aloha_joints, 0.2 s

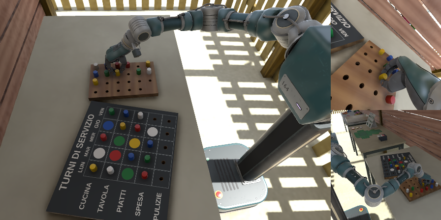R joints 41 58 -39 87 52 -60 23, 616 -364 43, 0 0 -100, 100 -5 0, 12, tips 15 34 124, 24 62 125, 6 59 125, -10 40 61, -21 40 55. Torso joints 658. Base. Camera 574 315 715, -16 -55 -82, -98 18 7
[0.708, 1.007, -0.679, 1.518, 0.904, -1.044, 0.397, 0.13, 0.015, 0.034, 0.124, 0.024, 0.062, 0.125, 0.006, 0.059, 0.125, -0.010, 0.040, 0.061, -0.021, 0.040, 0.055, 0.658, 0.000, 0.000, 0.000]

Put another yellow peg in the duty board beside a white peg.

[0.707, 1.006, -0.680, 1.518, 0.904, -1.044, 0.397, 0.00, 0.016, 0.047, 0.119, 0.023, 0.055, 0.123, 0.006, 0.053, 0.122, -0.010, 0.040, 0.058, -0.021, 0.040, 0.054, 0.658, 0.000, 0.000, 0.000]
